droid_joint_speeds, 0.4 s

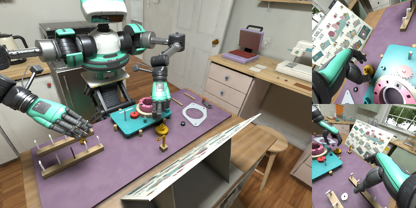R joints 129 79 -120 90 138 -52 -25, 524 -329 177, -1 46 -89, 88 42 21, 96, tips 15 -12 123, 21 104 125, 4 106 126, -13 106 122, -27 101 104. L joints 104 26 -94 88 77 -57 33, 567 -20 119, 0 0 -100, -83 56 0, 46, tips 15 -16 124, 24 -77 125, 6 -77 125, -10 -40 66, -21 -39 60. Torso joints 226. Base. Camera 1005 -380 558, -64 52 -57, 61 79 4

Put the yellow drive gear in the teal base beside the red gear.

[0.00, 0.00, 0.00, 0.00, 0.00, 0.00, 0.00, 0.00, 0.000, 0.000, 0.000, 0.000, 0.000, 0.000, 0.000, 0.000, 0.000, 0.000, 0.000, 0.000, 0.000, 0.000, 0.000, -0.17, -0.05, 0.02, -0.31, 0.11, 0.14, -0.41, 0.53, 0.000, 0.000, 0.000, 0.000, 0.000, 0.000, 0.000, 0.000, 0.000, 0.000, 0.000, 0.000, 0.000, 0.000, 0.000, 0.000, 0.000, 0.000, 0.000]
